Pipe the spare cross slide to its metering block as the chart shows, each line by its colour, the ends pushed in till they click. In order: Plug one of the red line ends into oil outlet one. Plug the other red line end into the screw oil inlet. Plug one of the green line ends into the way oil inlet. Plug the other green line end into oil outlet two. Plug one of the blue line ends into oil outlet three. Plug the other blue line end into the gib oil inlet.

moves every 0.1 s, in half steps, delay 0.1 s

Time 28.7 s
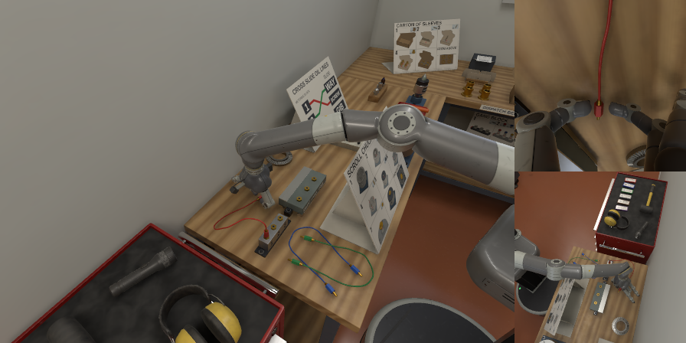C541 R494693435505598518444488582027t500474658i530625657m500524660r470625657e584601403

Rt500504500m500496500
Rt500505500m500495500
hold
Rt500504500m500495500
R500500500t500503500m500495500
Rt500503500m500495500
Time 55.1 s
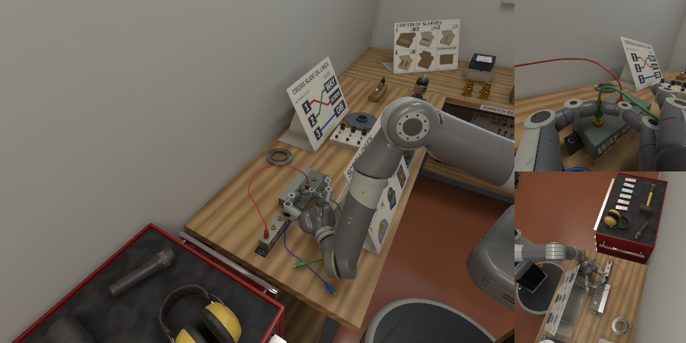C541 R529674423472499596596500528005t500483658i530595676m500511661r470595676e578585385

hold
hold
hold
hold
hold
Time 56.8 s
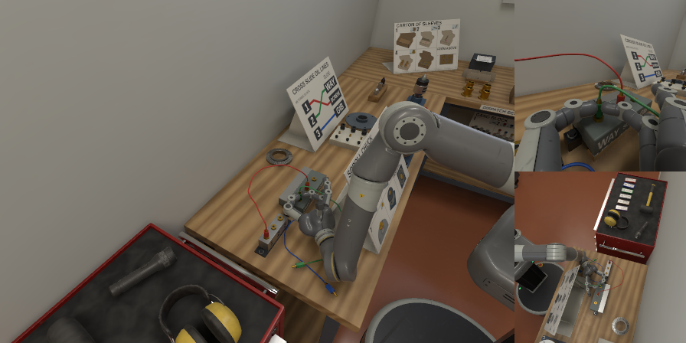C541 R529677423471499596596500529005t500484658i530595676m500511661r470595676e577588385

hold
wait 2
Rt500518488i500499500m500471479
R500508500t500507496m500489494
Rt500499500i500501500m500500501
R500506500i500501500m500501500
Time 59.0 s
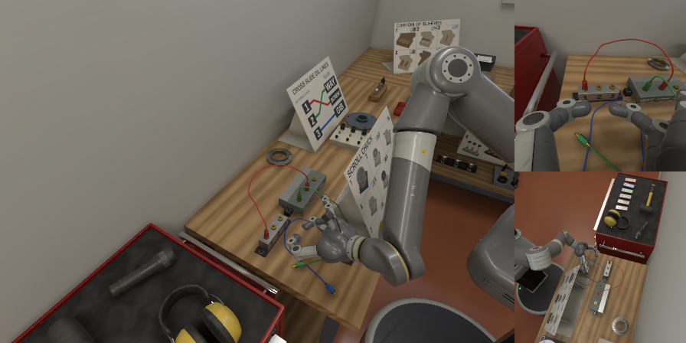C541 R524667376435548559565494576027t500474658i530624657m500524660r470624657e597566400

R522538479493450474500e574502568
R521544484495450475500
R520548488495450478500
R519544490494456482500
R516536493494464488500
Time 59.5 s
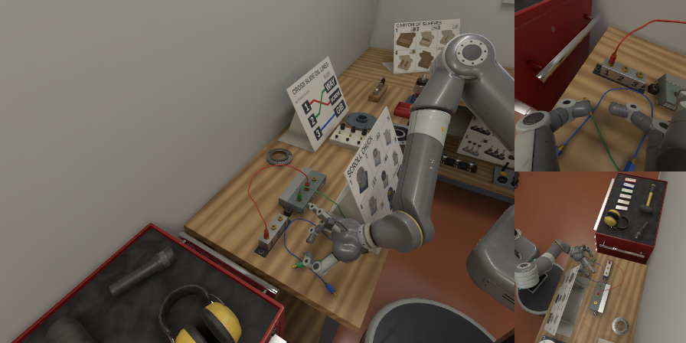C541 R529678369429566524521487597027t500474658i530624657m500524660r470624657e615566416

R513526497495474491500
R508516499497484495500
R504508501
hold
hold
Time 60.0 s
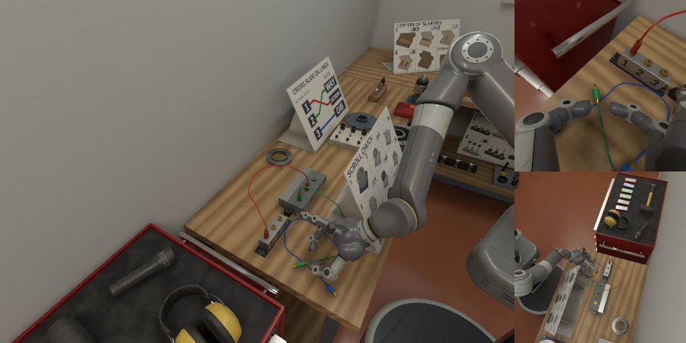C541 R532684367430571507499489599027t500474658i530624657m500524660r470624657e622567421

hold
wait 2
R499502502
R500502503
hold
hold
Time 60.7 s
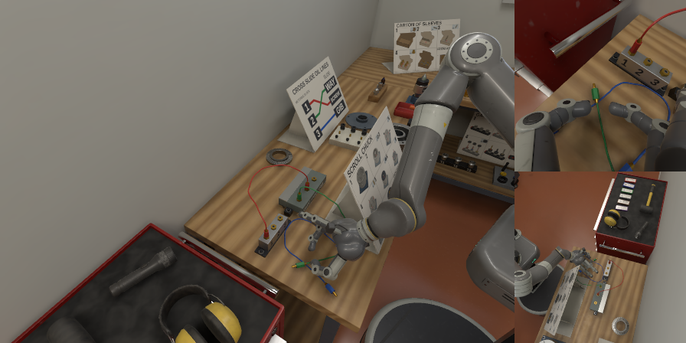C541 R532684368430571507499489599027t500474658i530624657m500524660r470624657e622567421

hold
R486510499e491516508
R471518497500498500500
R468526495
R473526496
R481522498
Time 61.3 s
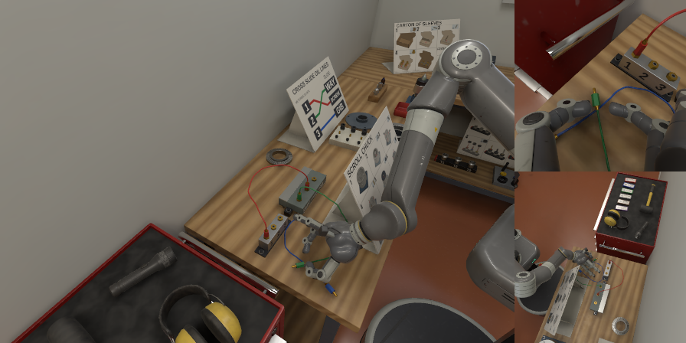C541 R527688367430572507499489599027t500474658i530624657m500524660r470624657e618572422

R488518498501498498500
R494514501
R498508499
R500504500
R500504500
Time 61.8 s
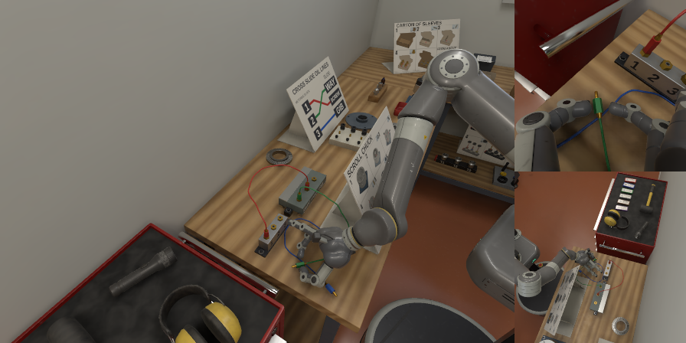C541 R524693367431572507498489599027t500474657i530624657m500524660r470624657e614576422

hold
R502504501t500500501
Rt500503501m500496500
Rt500504501m500495500
Rm500495500
Rt500504500m500495500
Rm500495500
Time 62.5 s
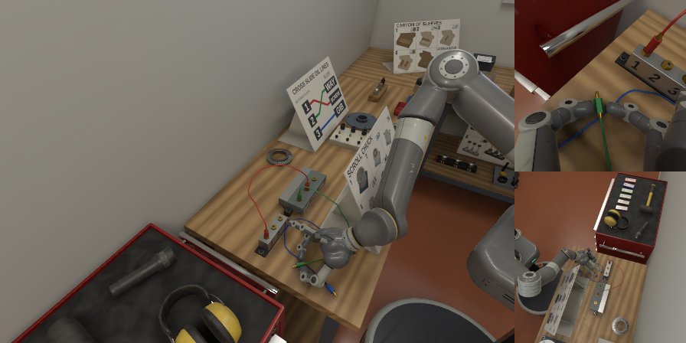C541 R524693366431572506498489599019t500477657i530624657m500520660r470625657e614577422

Rt500503500m500495500
Rt500503500m500495500
Rt500504500m500495500
Rt500499500m500499500
Rt500507496i500497503m500488492r500498503
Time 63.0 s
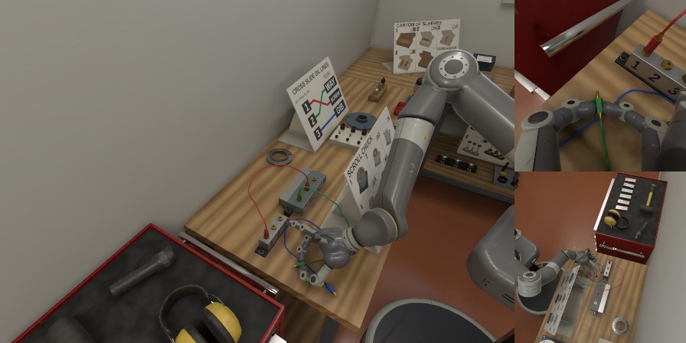C541 R524693366431572506497489599010t500480658i530624657m500513660r470625657e614577422

Rt500515491i500493506m500476483r500495504
Rt500521486i500493506m500468475r500493506
Ri500492506m500469476r500493506
R500498500t500524485i500492506m500467476r500492506
R500492500t500524484i500492506
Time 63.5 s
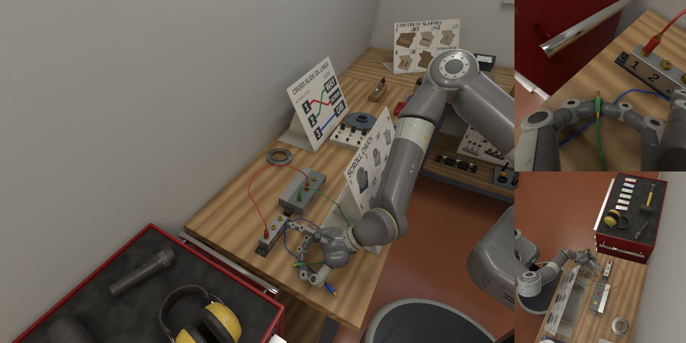C541 R524693367431572507498488599009t500480658i530617663m500512659r470622659e614576421

R500484500499500502500i500492505r500492506
R500476500i500492505m500467475r500492506
R500472500t500522484i500492505m500469477r500492505
R500472500t500519486i500492505m500473481r500492505
R500484500t500516489i500492505m500478486r500492505
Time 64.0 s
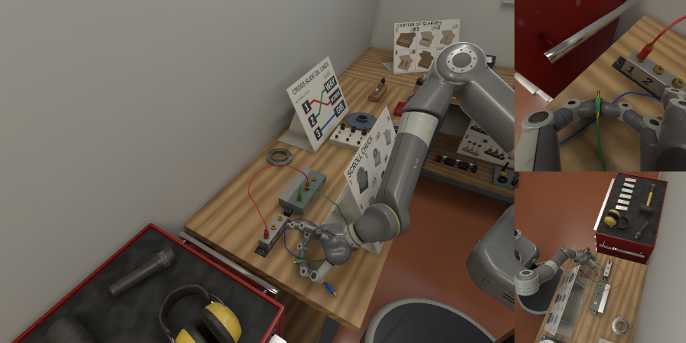C541 R524688367430572507498488599008t500481659i530605671m500512660r470611667e616571420

R500494500t500513492i500492504m500483490r500492505
Rt500512492i500496502m500484491r500492504
Ri500499500r500491504
Ri500500499r500492504
R507496498499500494500
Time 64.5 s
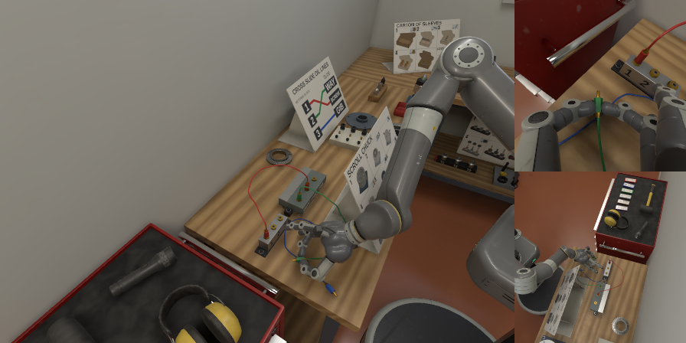C541 R524685367430572507498489599008t500481659i530596676m500512661r470598674e617569419

R514490496499500489500i500498500r500498501e505462478
R523480491499498479500t500513492m500482489e509430454
R533472488498496470500t500512492m500484490e512402425
R531470487498496470500t500514491m500480488r500501500e511398408
R526472487500496474500t500516489m500477485
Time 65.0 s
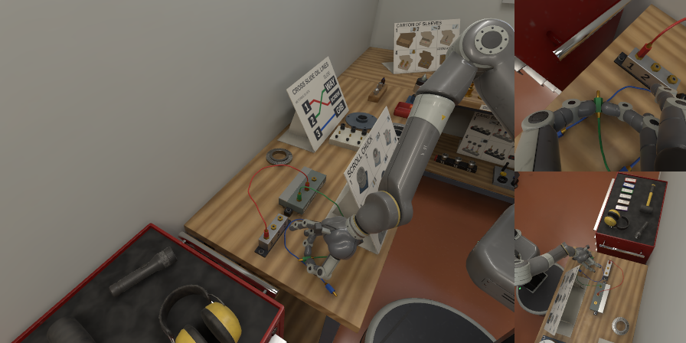C541 R529682365442581505495490599008t500481659i530594676m500512661r470594677e619555409

R520476491502496476500t500519488m500474482
R513478493501496480500t500521486m500471479
R508478494501494483500t500522484m500468476
R508480496502492481500r500499500
R505476497505490478500t500522484
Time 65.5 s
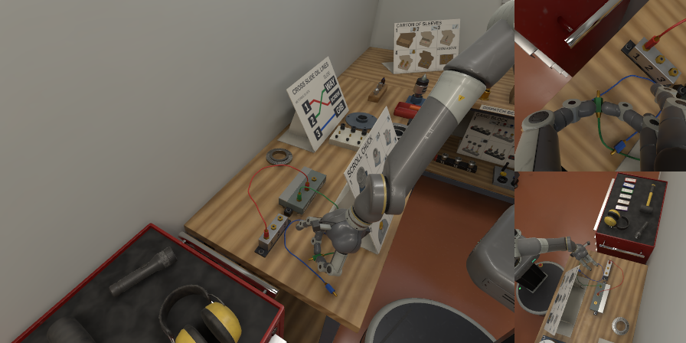C541 R535676362459591504489491599008t500481659i530594676m500512661r470595677e621538390

R504472495507486475500t500523483m500467474
R497466495508478471500r500501500
R490460497509470466500
R480454499509462464500
R469448506507456467500
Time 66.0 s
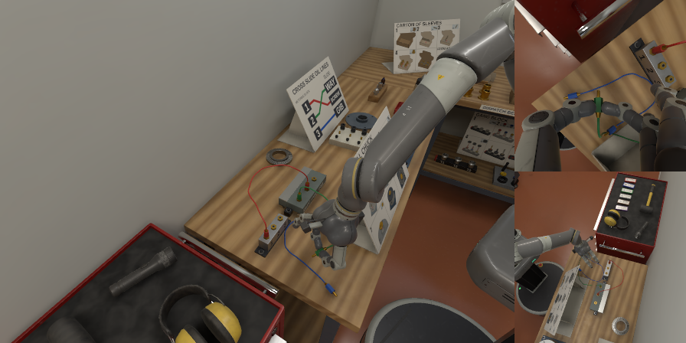C541 R535667361481598505469489595008t500481659i530594676m500512661r470595676e620542396

R455440517501448473500
R445436533492446481500
R438438550480450499500
R436444569469456516500
R438452586467462528500
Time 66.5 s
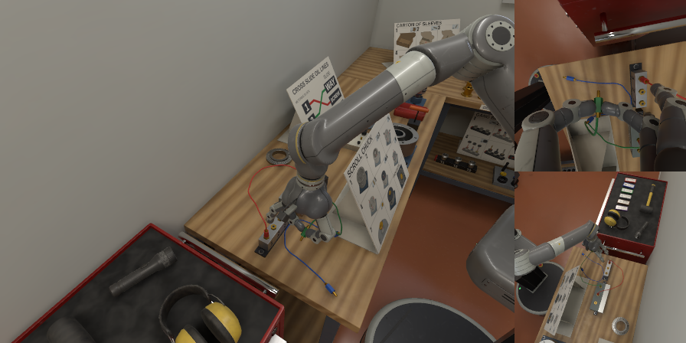C541 R522650367498600496428501570008t500481659i530594676m500512661r470595677e612555405

R434464593472466534500
R430478595483468533500
R429488597496468527500
R427496596509466520500
R428504591523462513500
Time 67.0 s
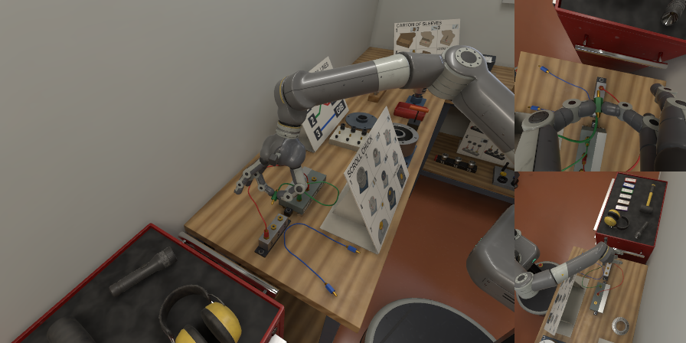C541 R504641391479594472409491541008t500481659i530594676m500512661r470595677e617576423

R431510585535458508500
R434516581544456503500
R443522570555454496500
R460526552563454492500
R492526516562460491500
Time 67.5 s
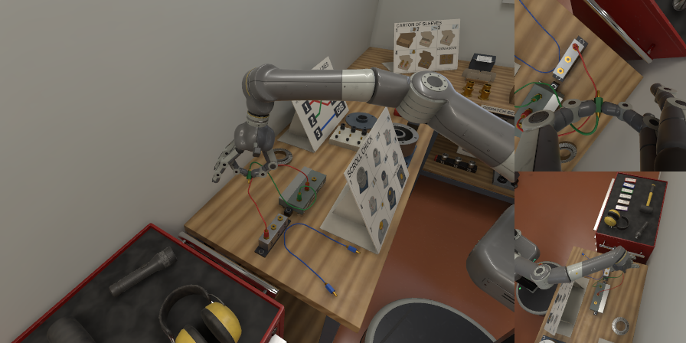C541 R486644414482598494402482495008t500481659i530594676m500512661r470595677e597586412

R524524486558472493500
R547522461547484497500
R558524444536494501500
R564530434532506502500
R565540427532514502500
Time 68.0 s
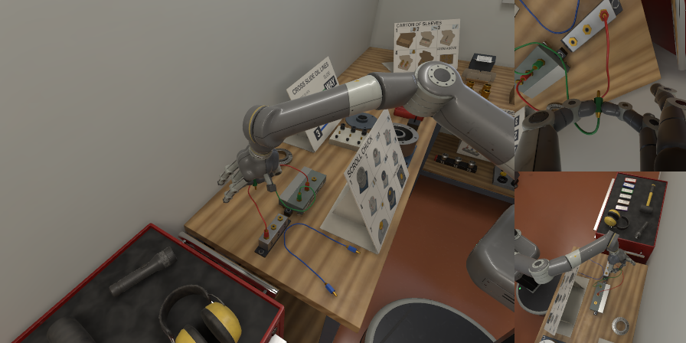C541 R493651410485592536406497467008t500481659i530594676m500512661r470595677e599577409

R551554431534524502500
R531566446536534503500e432502416
R513564462533534504500e423526414
R501556473527530504500e429538419
R498538483520522504500t500525483m500464472e450534438
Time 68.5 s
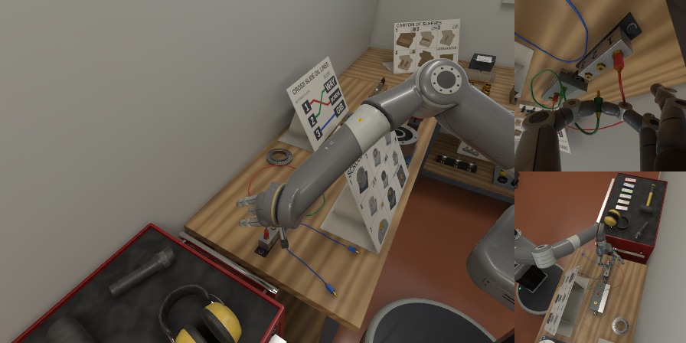C541 R505666395494575566400500490008t500481659i530594676m500512661r470595677e588572392

R498524490513514503500e469524462
R500510497507506501500
hold
Rm500465472r500499500
Rt500522485i500497502m500469477r500497501
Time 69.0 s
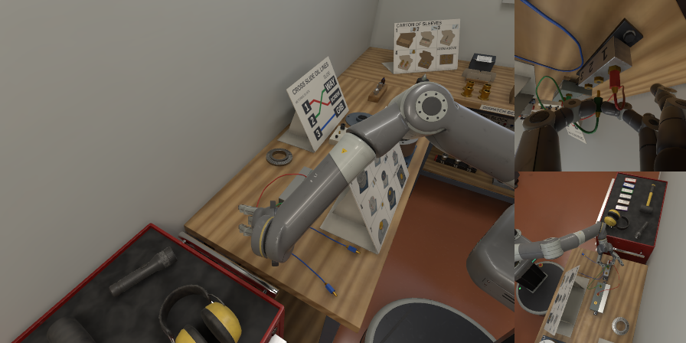C541 R504671393501567575400499502007t500481660i530594676m500511661r470595677e580577382

Rt500519488i500493503m500473482r500495502
Rt500516490m500478486r500494502
Rt500515491i500498501m500480488r500498501
Ri500503499r500502499
hold
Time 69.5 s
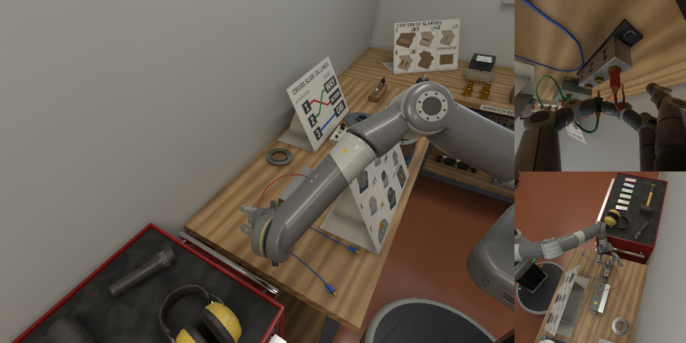C541 R504671393501567575400499502007t500481660i530588679m500512661r470589679e580577383

Ri500504498r500503498
R500500500
R500504497502500501500
R501512496503502503500
R501516496503502503500t500516490i500501500m500478486r500502500
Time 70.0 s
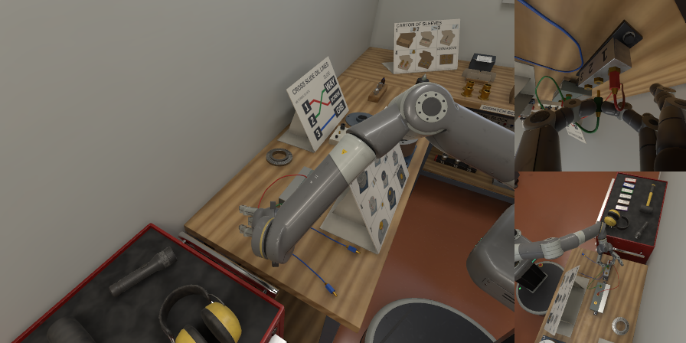C541 R504672393501566575400498502007t500481660i530593677m500512662r470593677e580577382

R500514497t500518489m500475483
R501510498t500520487m500471480
R501506498t500522485m500469477
R500504500t500524483m500466473
R500504500t500526481m500463470
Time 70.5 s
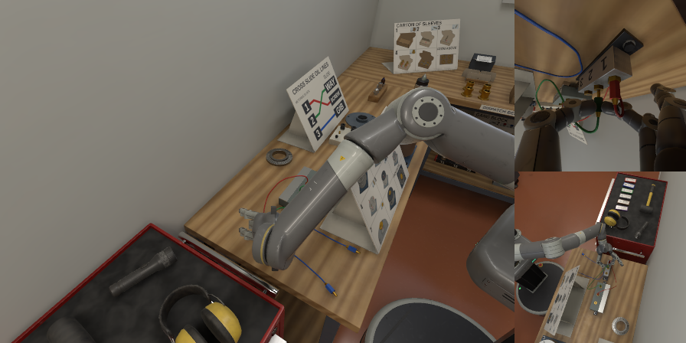C541 R504675392501565576400497503007t500481660i530594677m500512662r470595676e578579381

R500504500
R500504500
R500504500t500524483m500466473r500499500
Rt500526481m500463470
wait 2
Rr500501500
hold
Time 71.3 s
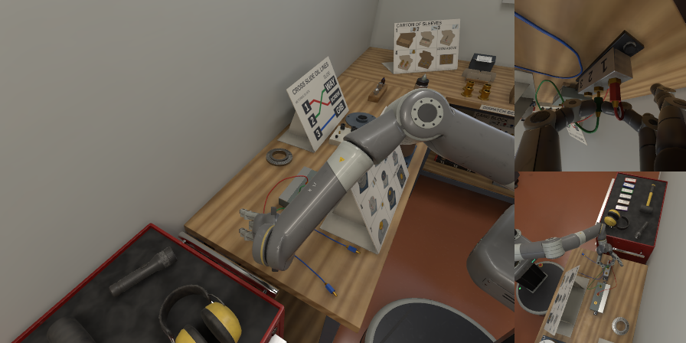C541 R505676393501565576400497503007t500481660i530594677m500512662r470594677e578580381

R500504500
R500510500
R498514499
R498516499
R500516500
R500520500
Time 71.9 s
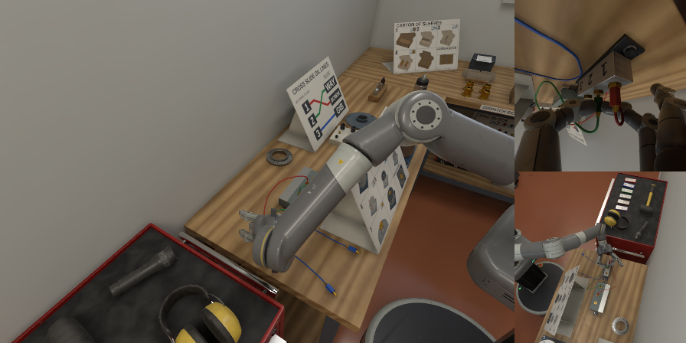C541 R505677393501565576400497503007t500481660i530594677m500512662r470595677e578581381

R498522499
hold
hold
hold
R500510500t500525482i500502499m500466472r500502499
R500508500t500515490i500513493m500480485r500513493
